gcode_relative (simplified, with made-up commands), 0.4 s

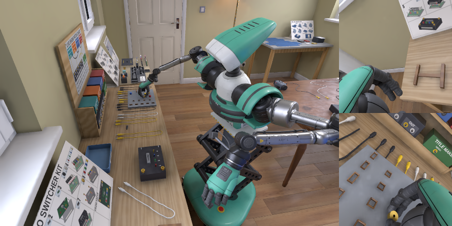R 353 -663 27, 0 0 -100, 98 -20 0, 8, tips 16 36 123, 24 59 125, 6 60 125, -10 40 64, -21 39 57. L 420 431 201, 1 0 -100, -92 -39 -1, 25, tips 15 -27 124, 24 -67 125, 6 -67 125, -10 -40 66, -22 -39 59. Base. Camera 713 768 805, -31 -78 -54, -93 37 1

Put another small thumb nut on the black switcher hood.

T1 G91 G1 X-0.6 Y-0.6 Z17.5 A0.0 B0.0 C0.0 S0.0
T1 M100 (thumb) -0.5 -0.9 0.5
T1 M100 (index) -0.1 -2.3 -0.8
T1 M100 (middle) 0.9 -1.0 -0.3
T1 M100 (ring) 0.1 -0.1 -3.9
T1 M100 (little) 0.5 0.0 -1.3
T2 G91 G1 X0.0 Y0.0 Z0.0 A0.0 B0.0 C0.0 S25.4
